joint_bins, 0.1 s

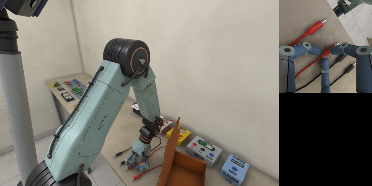R joints -7 25 125 9 44 -110, 260 65 13, -41 8 -91, -29 93 21, 25, tips 0 -21 132, 18 10 133, -18 10 133. Torso joints 243. Base. Camera -26 -288 629, 61 67 -43, 74 -67 1

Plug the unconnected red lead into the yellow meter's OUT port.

127 129 128 128 127 128 44 128 128 128 128 128 128 128 128 128 128 128 128 128
